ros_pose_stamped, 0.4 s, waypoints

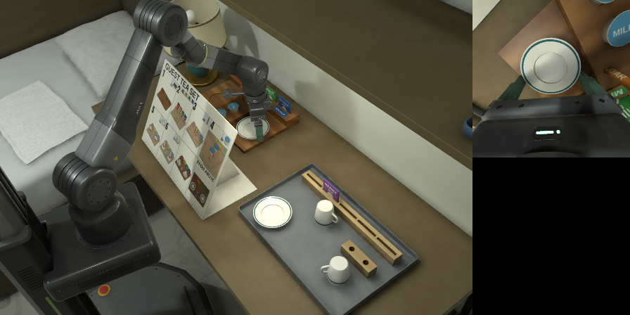R 608 201 27, 0 -1 -100, 31 95 -1, 108. Base. Camera 187 -904 1126, 20 66 -72, 92 -38 -10
pose: {position: {x: 0.6079, y: 0.2010, z: 0.0275}, orientation: {x: -0.157, y: -0.988, z: 0.003, w: 0.001}}
gripper: {position: 0.1082}
base: {forward: 0.0000, left: 0.0000, turn_left: 0.000}

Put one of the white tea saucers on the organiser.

pose: {position: {x: 0.6098, y: 0.2005, z: 0.0320}, orientation: {x: -0.157, y: -0.988, z: 0.002, w: 0.001}}
gripper: {position: 0.1100}
base: {forward: -0.0001, left: 0.0001, turn_left: 0.000}
